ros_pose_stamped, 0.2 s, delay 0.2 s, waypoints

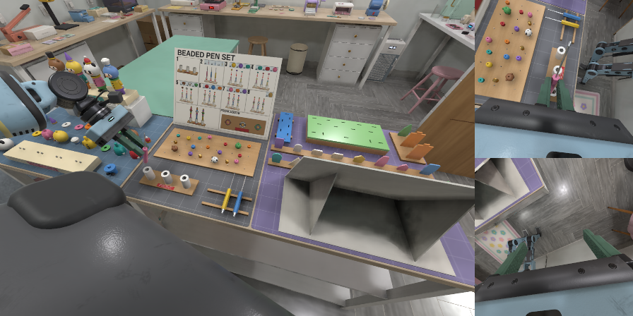R 390 -467 352, 0 0 -100, 0 -100 0, 110. L 378 474 123, 16 -59 -79, -96 -27 1, 13. Base. Head 30 48. Camera 184 39 513, 58 33 -74, 50 -87 0
right_pose: {position: {x: 0.3895, y: -0.4671, z: 0.3518}, orientation: {x: -1.000, y: 0.000, z: 0.000, w: 0.001}}
right_gripper: {position: 0.1100}
left_pose: {position: {x: 0.3781, y: 0.4738, z: 0.1229}, orientation: {x: 0.754, y: -0.572, z: 0.255, w: 0.198}}
left_gripper: {position: 0.0125}
base: {forward: 0.0000, left: 0.0000, turn_left: 0.000}
head: {pan: 0.521, tilt: 0.839}

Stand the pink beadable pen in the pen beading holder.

right_pose: {position: {x: 0.3891, y: -0.4669, z: 0.3526}, orientation: {x: -1.000, y: 0.000, z: 0.000, w: 0.000}}
left_pose: {position: {x: 0.3621, y: 0.4820, z: 0.1279}, orientation: {x: 0.695, y: -0.526, z: 0.388, w: 0.300}}
left_gripper: {position: 0.0093}
base: {forward: 0.0000, left: -0.0003, turn_left: 0.000}
head: {pan: 0.519, tilt: 0.839}
